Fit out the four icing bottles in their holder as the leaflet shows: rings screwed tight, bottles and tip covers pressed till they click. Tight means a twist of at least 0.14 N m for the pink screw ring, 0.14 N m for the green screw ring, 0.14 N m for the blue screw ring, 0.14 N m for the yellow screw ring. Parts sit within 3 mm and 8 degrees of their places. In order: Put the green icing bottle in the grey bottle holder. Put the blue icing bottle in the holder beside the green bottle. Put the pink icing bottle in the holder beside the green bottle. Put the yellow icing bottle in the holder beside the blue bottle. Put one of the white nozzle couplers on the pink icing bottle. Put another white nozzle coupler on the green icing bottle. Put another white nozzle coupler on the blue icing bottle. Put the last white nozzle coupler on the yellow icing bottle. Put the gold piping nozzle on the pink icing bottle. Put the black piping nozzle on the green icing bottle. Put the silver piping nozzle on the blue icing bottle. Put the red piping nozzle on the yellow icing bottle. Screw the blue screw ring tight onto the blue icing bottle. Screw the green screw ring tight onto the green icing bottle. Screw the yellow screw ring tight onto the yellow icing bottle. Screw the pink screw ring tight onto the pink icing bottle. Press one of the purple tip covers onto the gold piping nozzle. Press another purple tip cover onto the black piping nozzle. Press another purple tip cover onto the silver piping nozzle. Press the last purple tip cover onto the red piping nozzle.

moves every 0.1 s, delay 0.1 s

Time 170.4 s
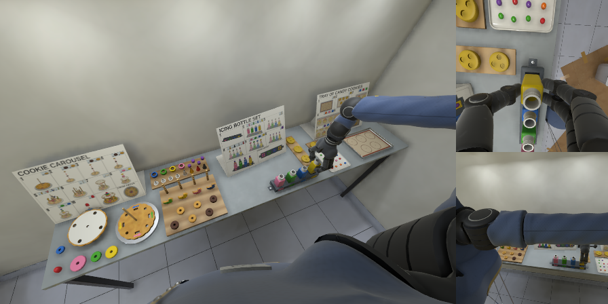C550 R621693389500600500536500407032t500472676i515526677m485526678e681550314 E485550

R500517499
R499514499
R499510498
R500508499
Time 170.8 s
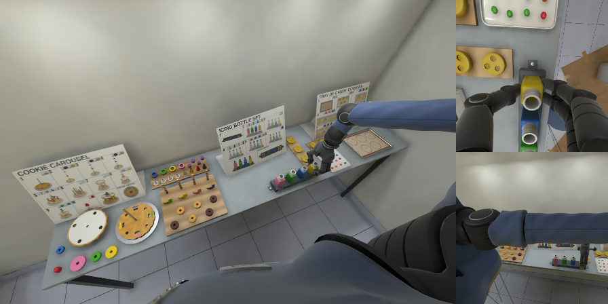C550 R621699390500600500536500407032t500472675i515526677m485526677e680552317 E485550

R500511499
hold
R500510498
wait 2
R500506498
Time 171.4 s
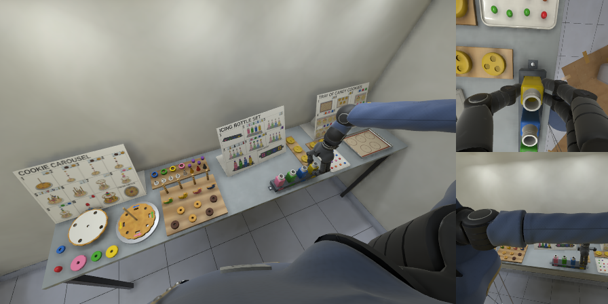C550 R621699390500600500536500407032t500472675i515527677m485527677e679552318 E485550

R500502498
R500499498
R500496498
hold
hold
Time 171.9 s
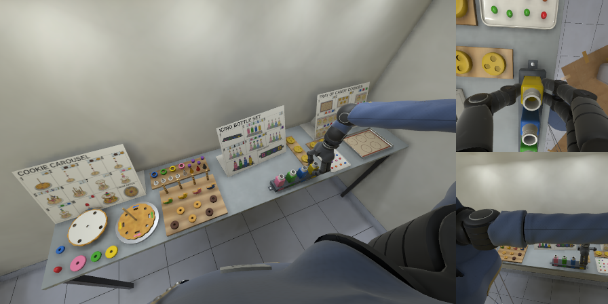C550 R621699389500600499536500407032t500472675i515527677m485527677e680552316 E485550

Rt500517495i500487497m500487497
Rt500506498i500496499m500496499
Rt500499500i500501500m500501500
Rt500498500i500502500m500502500
Rt500497500i500503500m500503500
Rt500497500i500504500m500504500
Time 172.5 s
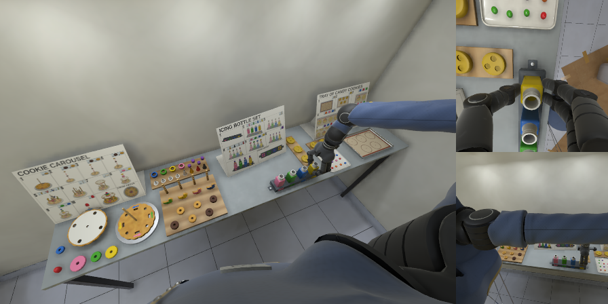C550 R621698389500600500536500407037t500469676i515529678m485529678e680552316 E485550

hold
Rt500498500i500503500m500503500
Rt500498500i500502500m500503500
Rt500498500i500502500
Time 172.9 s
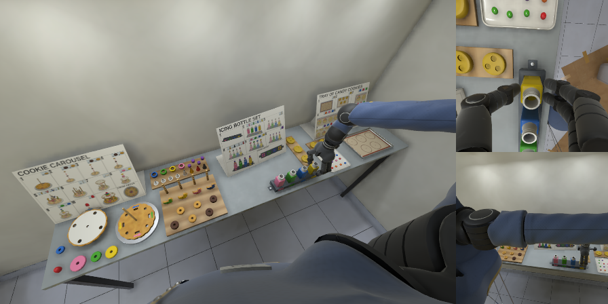C550 R621698389500600500536500407046t500465676i515534678m485534678e680552316 E485550

hold
hold
Ri500501500
hold
Rt500499500
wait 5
R500490498t500507500i500492500m500492500
R499479498t500511500i500489500m500488500
